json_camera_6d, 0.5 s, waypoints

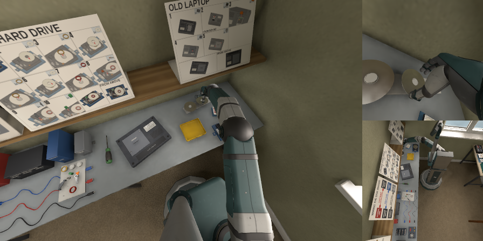R 163 -173 919, 0 47 88, 0 -88 47, 63, tips 15 4 125, 21 81 126, 4 84 125. Base. Head 68 62. Camera 801, 0 -47 -88
{"arm": {"position": [0.163, -0.173, 0.919], "rotation": [-1.000, -0.004, 0.001, 0.003, -0.885, 0.466], "gripper": 0.063, "thumb": [0.015, 0.004, 0.125], "index": [0.021, 0.081, 0.126], "middle": [0.004, 0.084, 0.125]}, "base": [0.000, 0.000, 0.000], "head": [1.185, 1.083]}

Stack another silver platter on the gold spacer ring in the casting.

{"arm": {"position": [0.163, -0.173, 0.919], "rotation": [-1.000, -0.003, -0.001, 0.002, -0.885, 0.466], "gripper": 0.048, "thumb": [0.015, 0.015, 0.125], "index": [0.021, 0.077, 0.126], "middle": [0.004, 0.078, 0.125]}, "base": [0.000, 0.000, 0.000], "head": [1.184, 1.082]}
